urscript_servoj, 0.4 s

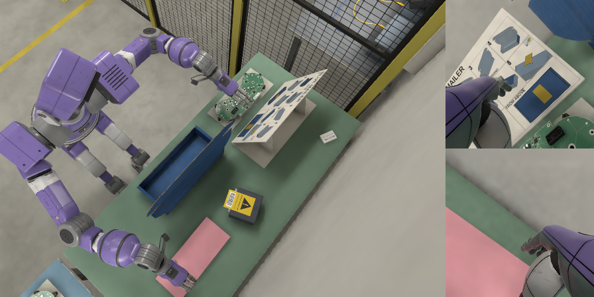R joints 89 21 -42 64 33 -71 24, 712 -168 57, 0 0 -100, 100 3 0, 96, tips 16 -19 120, 21 108 123, 4 113 122, -13 113 118. L joints -12 57 53 117 59 -54 -3, 417 521 115, 24 23 -94, -97 4 -24, 96, tips 15 36 106, 21 -130 107, 4 -130 108, -13 -130 104. Torso joints 387. Base. Camera 797 -59 1349, -20 28 -94, 77 63 2
servoj([1.5579, 0.3679, -0.7408, 1.1160, 0.5839, -1.2331, 0.4151]) # right
rq_move(0) # right
set_thumb([0.016, -0.019, 0.120]) # right
set_index([0.021, 0.108, 0.123]) # right
set_middle([0.004, 0.113, 0.122]) # right
set_ring([-0.013, 0.113, 0.118]) # right
servoj([-0.2176, 1.0027, 0.9256, 2.0500, 1.0330, -0.9465, -0.0463]) # left
rq_move(0) # left
set_thumb([0.015, 0.036, 0.106]) # left
set_index([0.021, -0.130, 0.107]) # left
set_middle([0.004, -0.130, 0.108]) # left
set_ring([-0.013, -0.130, 0.104]) # left
set_torso([0.387])
set_base([0.000, 0.000, 0.0000])

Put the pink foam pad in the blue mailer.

servoj([1.5715, 0.2569, -0.8138, 1.0451, 0.5051, -1.2056, 0.5384]) # right
set_thumb([0.015, -0.033, 0.110]) # right
set_index([0.021, 0.127, 0.110]) # right
set_middle([0.004, 0.127, 0.111]) # right
set_ring([-0.013, 0.127, 0.108]) # right
servoj([-0.2176, 1.0026, 0.9275, 2.0515, 1.0333, -0.9479, -0.0457]) # left
set_thumb([0.015, 0.037, 0.106]) # left
set_middle([0.004, -0.130, 0.109]) # left
set_ring([-0.013, -0.131, 0.104]) # left
set_base([0.000, 0.000, 0.0001])
